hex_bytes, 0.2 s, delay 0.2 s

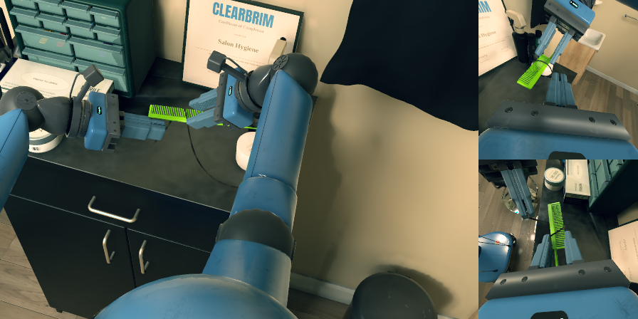R -27 760 713, -69 68 24, 8 -26 96, 26. L -98 758 668, 92 35 17, 18 0 -98, 2. Camera 935, 5 78 62, 100 -6 0

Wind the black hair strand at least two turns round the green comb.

800800800800800800FEB8DA6D6833800800800F07
